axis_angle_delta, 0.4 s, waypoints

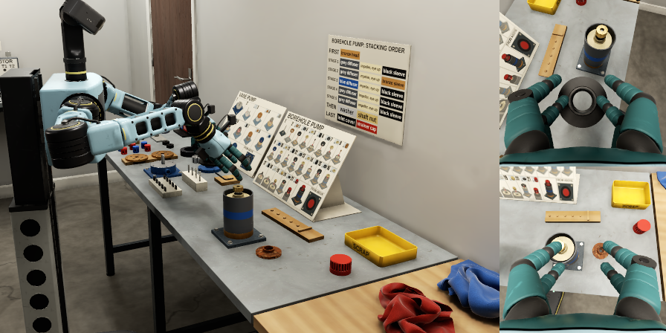R 477 -330 240, 60 22 -77, 34 -94 0, 57, tips 19 -36 131, 19 36 131, -19 36 131, -19 -36 131. L 454 -89 216, 33 -56 -76, -86 -51 0, 59, tips 19 38 131, 19 -37 131, -19 -30 132, -19 29 133. Base. Camera 209 -1768 708, 20 93 -30, 98 -21 0

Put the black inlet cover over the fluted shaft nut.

right position: 0.0 -0.1 0.0; rotation: 0.00 -0.06 -1.00 0.8; gripper: 5.7; thumb: 0.0 0.0 0.0; index: 0.0 0.1 0.0; middle: 0.0 0.1 0.0; ring: 0.0 0.0 0.0
left position: 0.0 -0.1 0.0; rotation: 0.96 -0.29 0.04 0.1; gripper: 6.0; thumb: 0.0 0.0 0.0; index: 0.0 0.0 0.0; middle: 0.0 1.2 -0.2; ring: 0.0 -1.2 -0.2
base: 3.2 -10.0 0.1
